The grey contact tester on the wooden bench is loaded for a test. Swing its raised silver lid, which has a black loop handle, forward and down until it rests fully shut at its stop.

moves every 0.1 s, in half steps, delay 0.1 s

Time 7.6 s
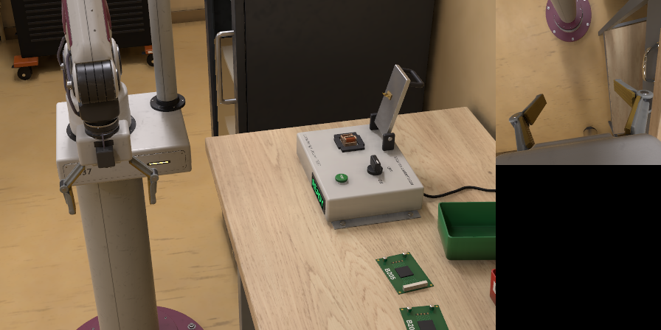C534 R428745577500600500598500518144

hold
R512492505498496499500
R529482512498490496500
R559466520494482492500
R587450530492472488500
R607440540490464484500
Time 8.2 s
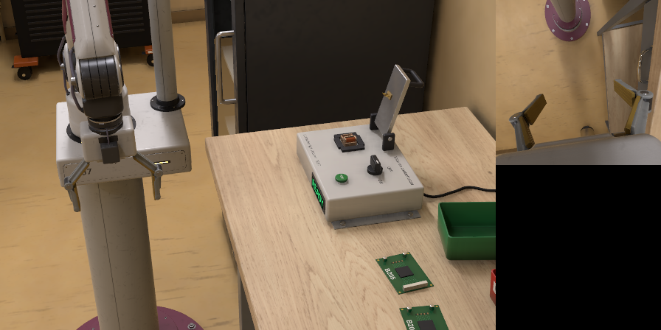C534 R432743578502600499598499522144

R621434546488460483500
R625434547490460481500
R629434548490458481500
R631436549490458481500
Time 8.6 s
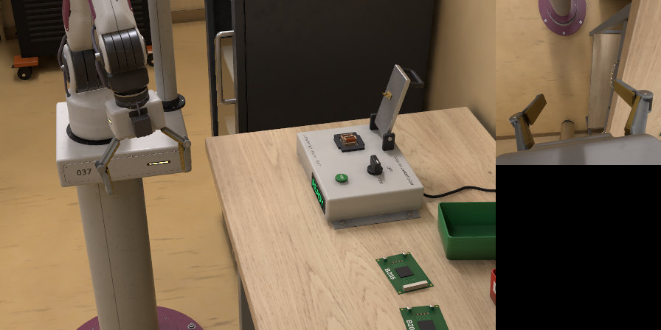C534 R449733584510599494591494541144

R631438549488456480500
R632440550488456480500
R634444549488456480500
R635446550488456480500
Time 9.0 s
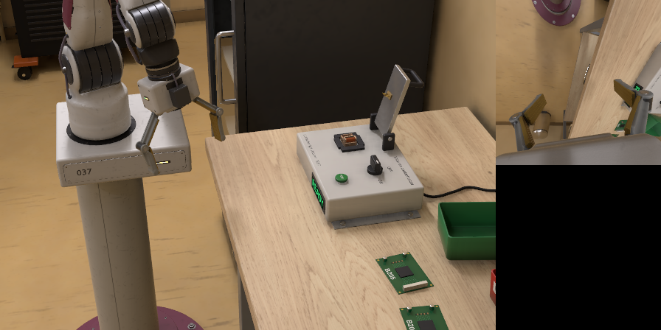C534 R468724592520597491579489560144

R637450551489456478500
R638452553489456478500
R640454551489454478500
R640458551487454478500
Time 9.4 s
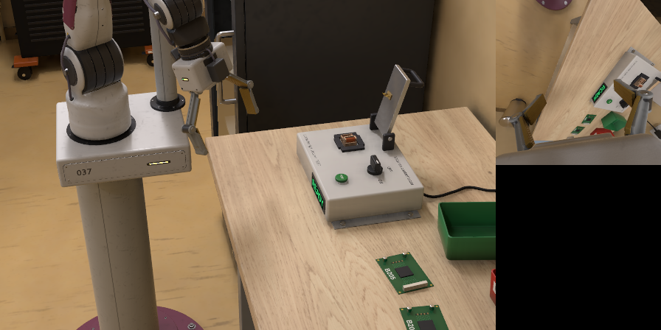C534 R489716599532594491562486577144

R641462552487454478500
R640466554487454478500
R641468552488454477500
R643470554489454478500
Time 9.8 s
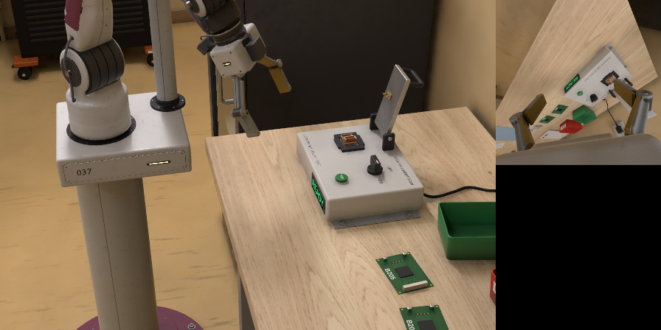C534 R510710607543590494540487591144

R643474554488454477500
R643478554487452478500
R643482554487452478500
R638486553488454480500
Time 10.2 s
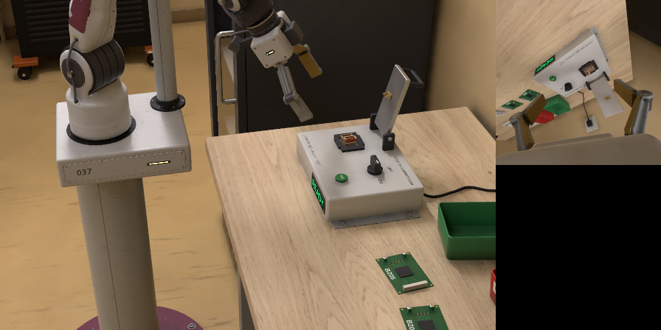C534 R531706615553585500516491598144

R632490550488456480500
R616494545490462481500
R594496537493470484500
R568498525495478488500
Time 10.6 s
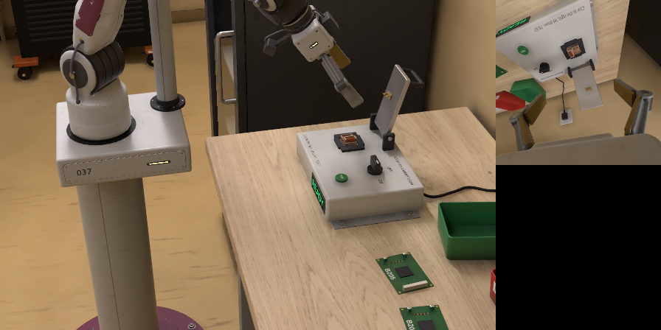C534 R552704623560580508492497600144

R543498515
R525500508
R510500503500496497500
hold
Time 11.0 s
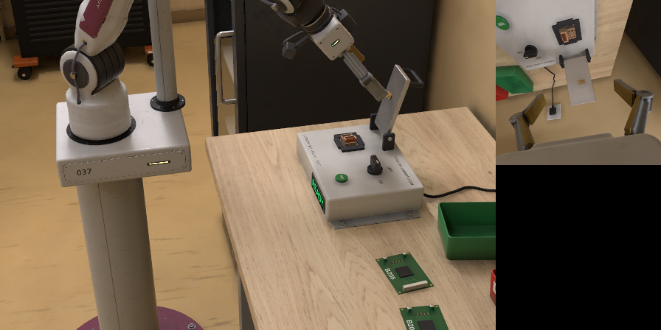C534 R560703626563577512482500598144

hold
R500500500
hold
R500500500500500500466
R517504504
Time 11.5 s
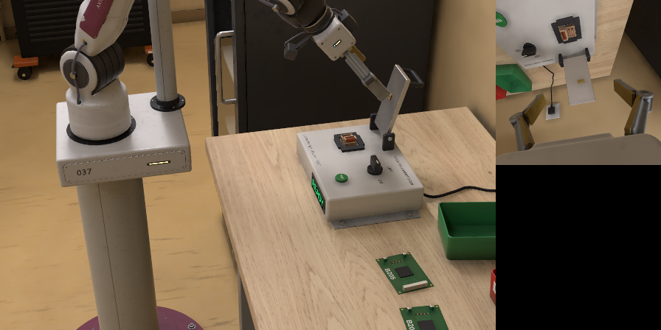C534 R561703626563577512481500598144

R545508509500500500460
R575516516500500500460
R597520518500500500464
R603520520
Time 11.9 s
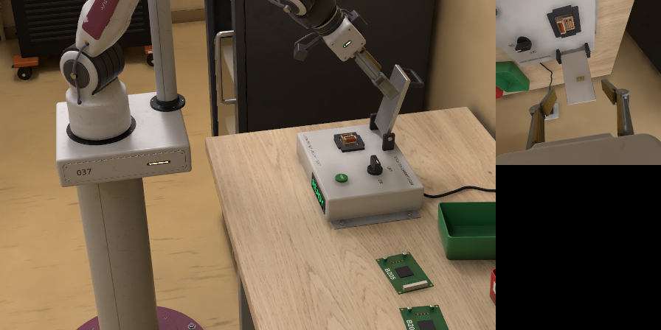C534 R567705628563577512481500598098

R594518518
R577514517
R556510510
R536506507
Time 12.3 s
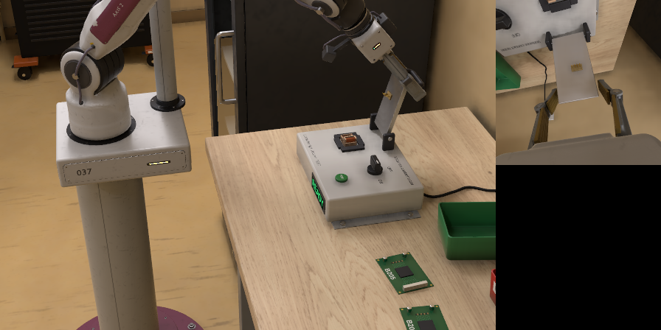C534 R581707631562577513481499598088

hold
R507502501
R502502501498502499479
R500500500
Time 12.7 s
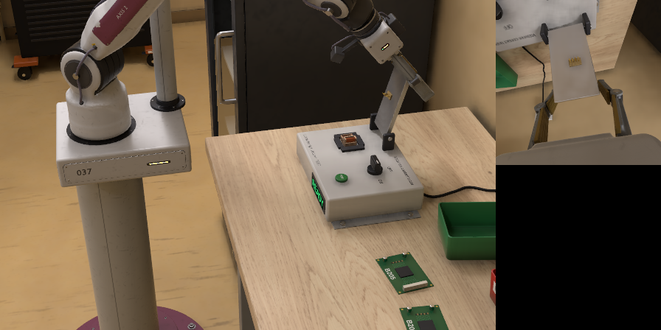C534 R585708631563577512481500598088

hold
R500500500500500500500
hold
hold
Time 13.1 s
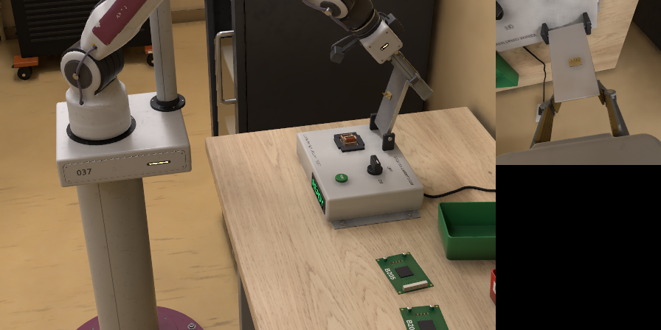C534 R585708631563577511482500598071

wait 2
R486494498501498498500
R467486496503498497500
R438478490502498494500
R413476485504500493500
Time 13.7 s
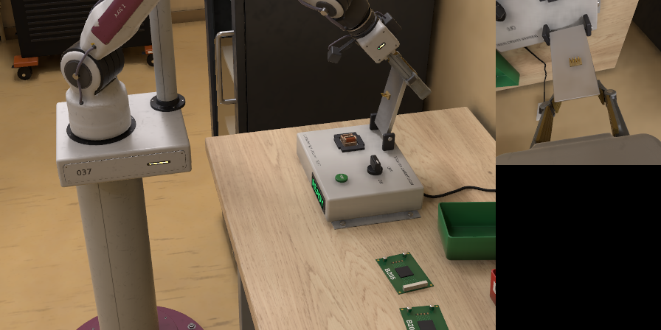C534 R582707630564576511482501598072

R394484480504500493500
R383496478504500493505
R379514477505498494500
R380530478505498494500
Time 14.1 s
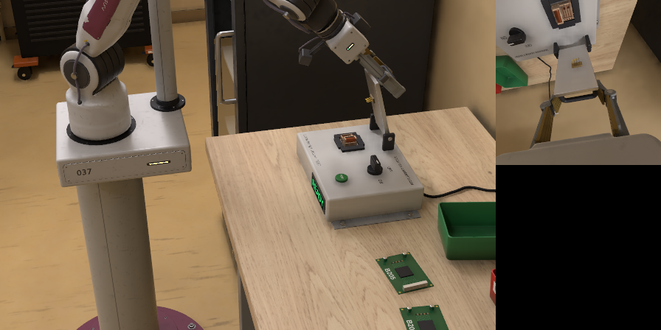C534 R567705628569572511483501598072

R390546479504498493500
R402558481504498493500
R418564483502498491500
R431562486
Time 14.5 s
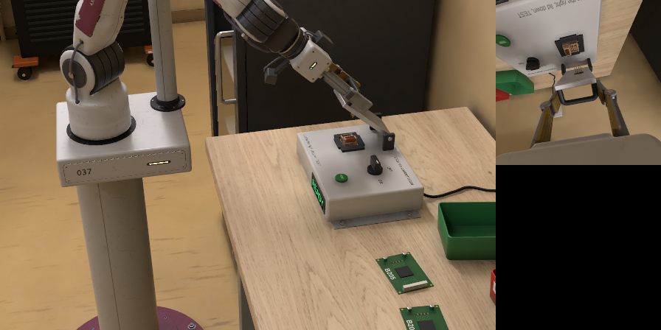C534 R551712625572568513482500598072

R445558488501500496500
R456550490500500497500
R467542493500500497500
R474534494
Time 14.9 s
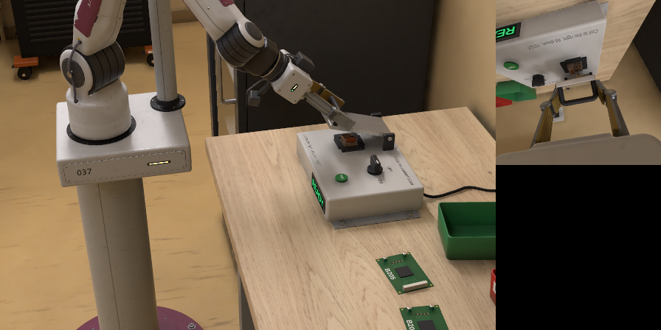C534 R544722623574565514481500598072

R478526495498500499500
R483520496
R487514497500500500500
R487510497
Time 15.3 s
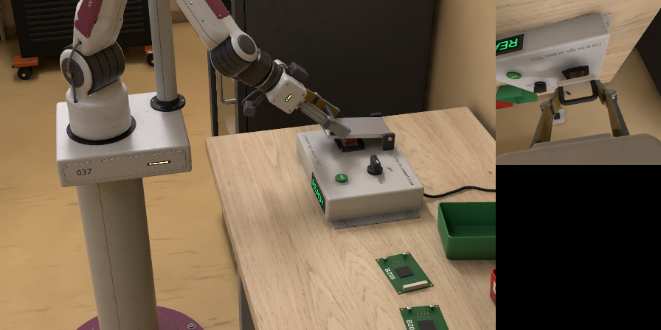C534 R542726623575564514481500598072

R490508497
R490506497
R490504497
R490504497
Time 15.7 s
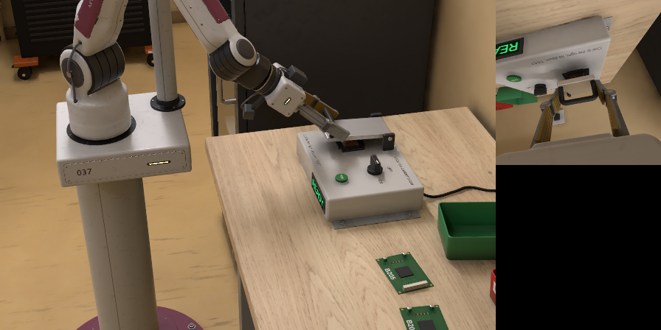C534 R541727623576564514481500598072

R490504497
R490504497
R490504497
hold
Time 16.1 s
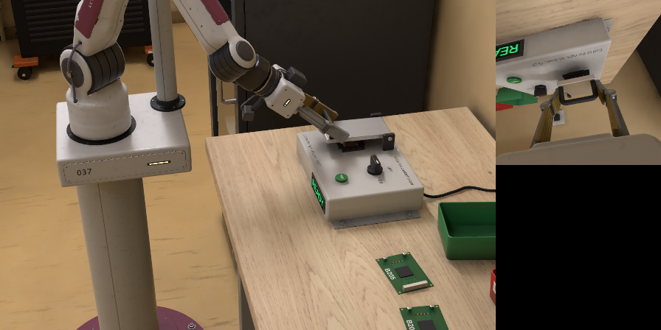C534 R541728623576564514481500598072

R491504498
hold
R491504498
hold
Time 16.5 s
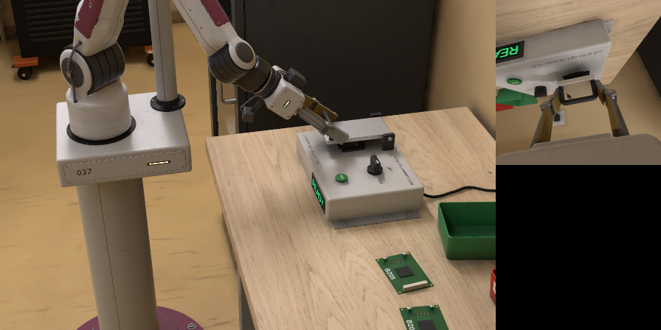C534 R541729623576564515481500598072

R491504498
hold
hold
hold
R500500500500500500500
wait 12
R500500500500500500514
hold
hold
hold
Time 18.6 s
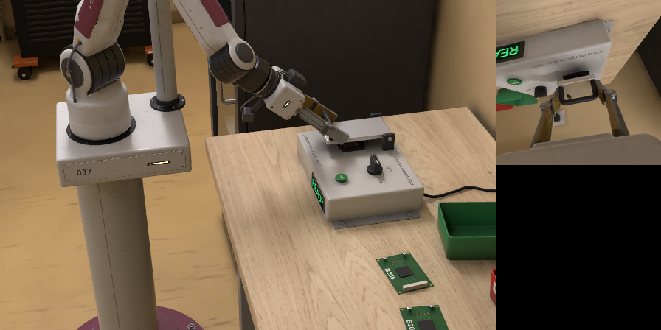C534 R541729623576564515481500598072

hold
hold
R491492498500500500540
R474478494499500502540
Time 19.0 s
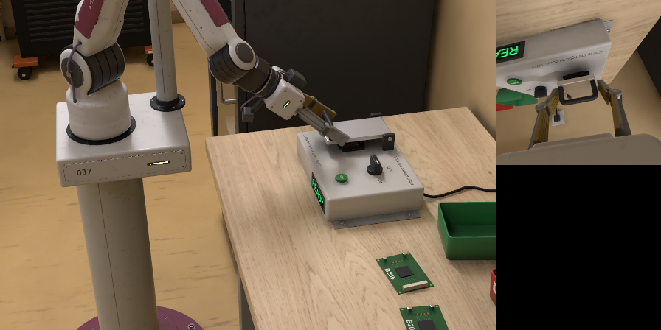C534 R541729623576564515481500598090

R451454490499500502540
R431426486499500502520
R419410485
R418404486
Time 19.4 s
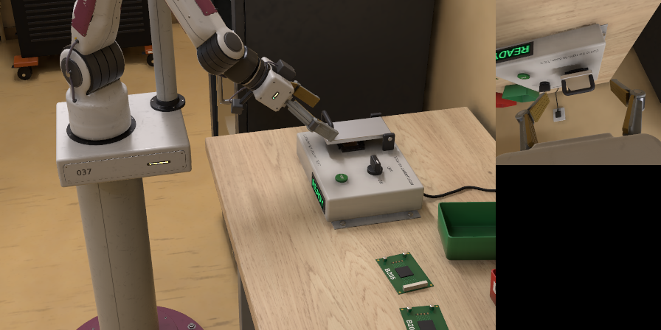C534 R534722621575564514481500598142

R427414488
R442432491
R460452492
hold
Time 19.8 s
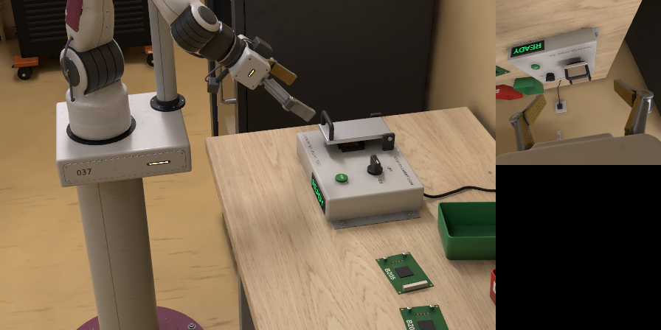C534 R523709620575564514481500598144

hold
hold
hold
hold
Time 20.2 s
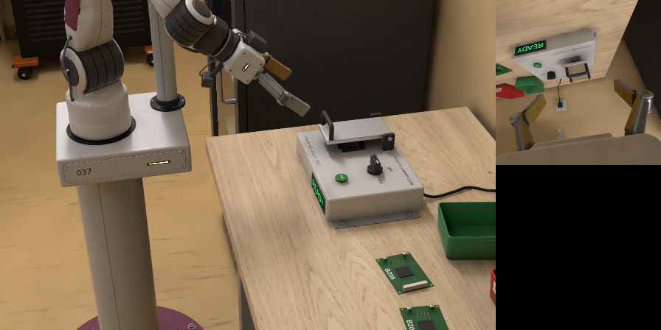C534 R521706619575565514481500598144

hold
hold
hold
hold
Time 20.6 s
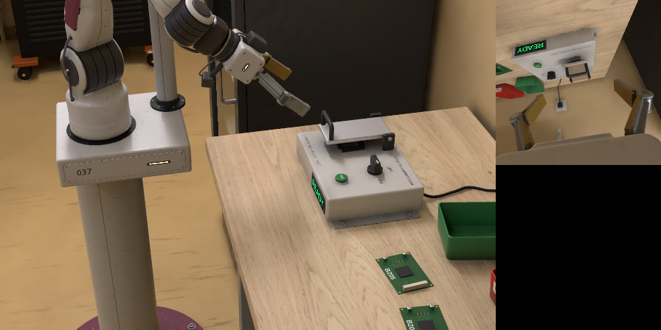C534 R521706619575565514481500598144

hold
hold
hold
hold
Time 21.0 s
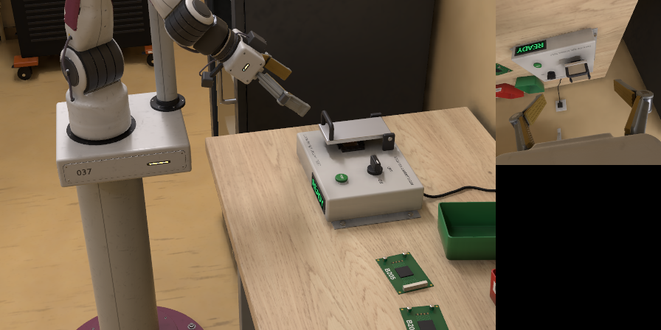C534 R521706619575565514481500598144

done
